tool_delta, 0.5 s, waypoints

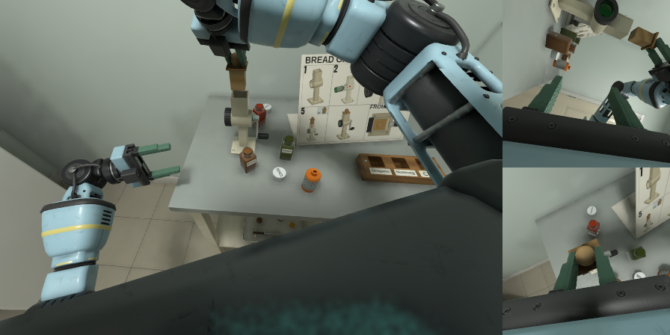R -38 213 499, 18 81 56, 95 0 -30, 26. L -219 399 330, 96 1 28, -3 -99 13, 72. Base. Camera 533, 0 80 60, 100 0 0

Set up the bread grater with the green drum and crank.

R484501522501500500489 L500500500500500500500 B500500500
